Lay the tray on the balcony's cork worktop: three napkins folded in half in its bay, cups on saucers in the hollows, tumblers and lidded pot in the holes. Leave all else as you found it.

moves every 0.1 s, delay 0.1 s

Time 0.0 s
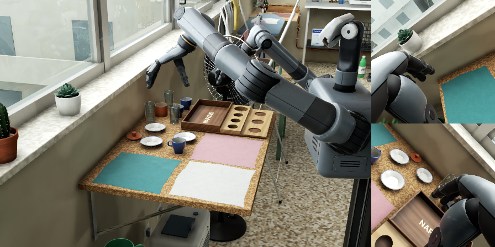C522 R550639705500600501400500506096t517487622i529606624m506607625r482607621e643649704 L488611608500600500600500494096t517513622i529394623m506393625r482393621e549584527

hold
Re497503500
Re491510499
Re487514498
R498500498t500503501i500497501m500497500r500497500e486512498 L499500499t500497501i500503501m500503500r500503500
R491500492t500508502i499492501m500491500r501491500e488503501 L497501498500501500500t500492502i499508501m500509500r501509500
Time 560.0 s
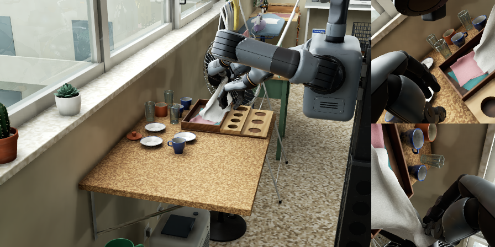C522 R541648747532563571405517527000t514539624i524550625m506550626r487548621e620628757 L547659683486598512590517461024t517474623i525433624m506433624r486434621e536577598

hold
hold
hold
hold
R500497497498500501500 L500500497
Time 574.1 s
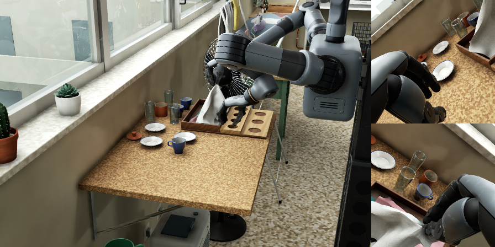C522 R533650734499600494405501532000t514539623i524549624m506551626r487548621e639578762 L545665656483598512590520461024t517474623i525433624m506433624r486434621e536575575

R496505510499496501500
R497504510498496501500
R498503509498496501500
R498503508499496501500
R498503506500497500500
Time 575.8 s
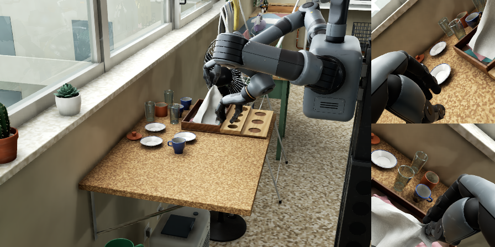C522 R530653740498600491402500522000t514539623i524549624m506551626r487548621e639579762 L542665665486599509591516462015t517469623i525438625m506438624r486440621e535577583

R500500500500500500500 L492502533497498496500t500497500i500505500m500504500
L493502532497498497500t500496500i500504500m500504500
L493503532498498497500m500503500r500501500
L493503533498498496500t500496500
L493504533498499496500t500498499i500502499
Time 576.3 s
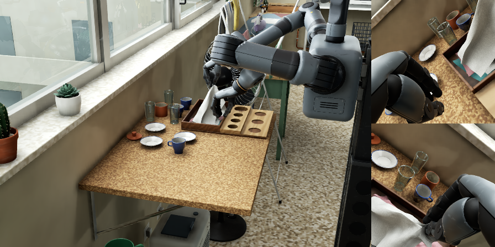C522 R530653740498600491402500522000t514539623i524549624m506551626r487548621e639579762 L538667683493600503594507465005t517464623i524443625m506443624r487443621e535581598

L494505535498499497500t501491497i500506498m500503499
L494507535498499497500t500499500i500501500m500500501
L495509534498498497500t500495499i500503500m500501500
L495510532498498497500t501490497i500505498m500502499
L496512527499499497500t499502501i500498500m500499500
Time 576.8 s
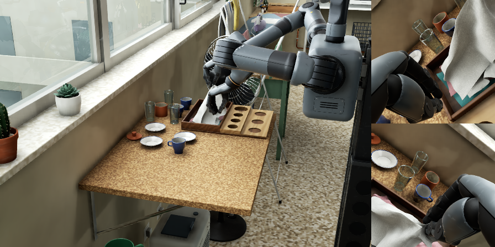C522 R530653740498600491402500522000t514539623i524549624m506551626r487548621e639579762 L536671700499600498595500468000t517460622i524446624m506444625r487444621e537587611

L496516521499500497500i500497501
L497520515499500498500m500498501
L498522510
L499519506500500500500
L499514503
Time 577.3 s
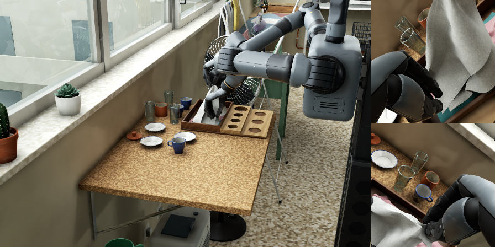C522 R530653740498600491402500522000t514539623i524549624m506551626r487548621e639579762 L534682709504600495595495468002t516462623i524444625m506444625r487444621e541597622

L499507501
L500502500
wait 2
L500501500
L500502500
L500503499
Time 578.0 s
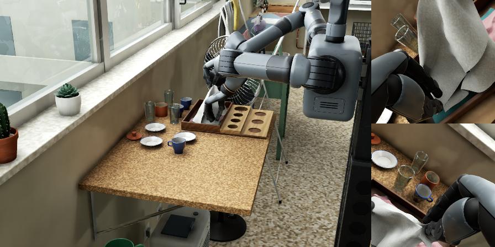C522 R530653740498600491402500522000t514539623i524549624m506551626r487548621e639579762 L534684710503600495595495468002t516462623i524444625m506444625r487444621e542598623

L500503499
L500503500
L500503500
L500503499
L500504499
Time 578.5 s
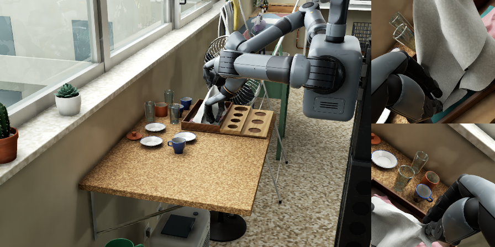C522 R530653740498600491402500522000t514539623i524549624m506551626r487548621e639579762 L534685710503600495595495468002t516462623i524444625m506444625r487444621e542599623

L500504500
L500503500
L501503500
L501503500
L500503500
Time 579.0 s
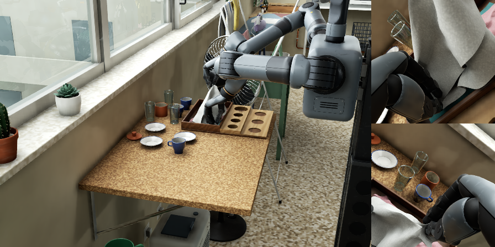C522 R530653740498600491402500522000t514539623i524549624m506551626r487548621e639579762 L534687710503600495595495468002t516462623i524444625m506444625r487444621e542600624

L500503499
L500504499
L500504500
L500503500
L500503500
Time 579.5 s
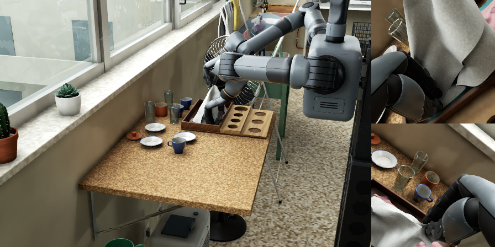C522 R530653740498600491402500522000t514539623i524549624m506551626r487548621e639579762 L534689709503600495595496468002t516462623i524444625m506444625r487444621e542601624

L500504500
L500500500i500499500
hold
L500500500
Li500499500
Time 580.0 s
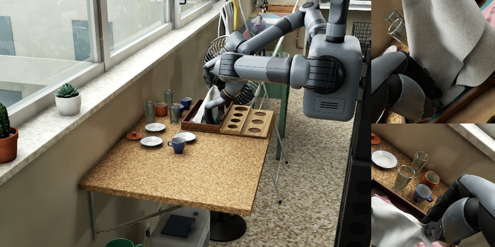C522 R530653740498600491402500522000t514539623i524549624m506551626r487548621e639579762 L534689709503600496595496468002t516462623i524444624m506444625r487444621e542601624

hold
hold
Li500499500
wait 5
L501501500
hold
L500502500
Li500500501
L500502499
Li500499501
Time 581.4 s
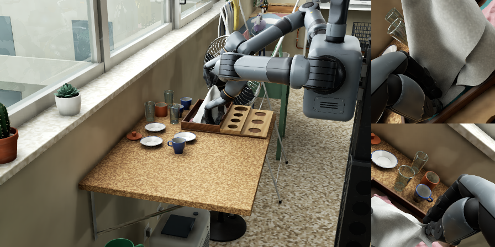C522 R530653740498600491402500522000t514539623i524549624m506551626r487548621e639579762 L534689709503600496595496468002t516462623i524444625m506444625r487444621e542601624

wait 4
L501502500i500498500
R501499501
R503499502
R505498503501501500500
R507498505502501500500 Li500498501
